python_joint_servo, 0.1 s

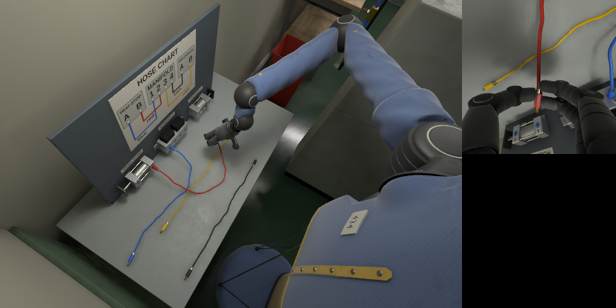R joints 76 62 -103 126 -63 -42 91, 623 -343 87, 38 -6 -92, 53 83 17, 4, tips 0 -15 157, 15 9 161, -15 13 160. Torso joints 878. Base. Camera 382 208 1011, 13 -49 -86, -86 -49 15
arm.servo_j([1.319, 1.084, -1.794, 2.203, -1.096, -0.732, 1.580])
arm.gripper.move(0.004)
arm.move_thumb(0.000, -0.015, 0.157)
arm.move_index(0.015, 0.009, 0.161)
arm.move_middle(-0.015, 0.013, 0.160)
torso.move(0.878)
base.move(0.000, 0.000, 0.000)

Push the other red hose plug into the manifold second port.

arm.servo_j([1.323, 1.041, -1.755, 2.109, -1.037, -0.499, 1.261])
arm.gripper.move(0.000)
arm.move_thumb(0.000, 0.002, 0.147)
arm.move_index(0.015, -0.007, 0.151)
arm.move_middle(-0.015, -0.001, 0.152)
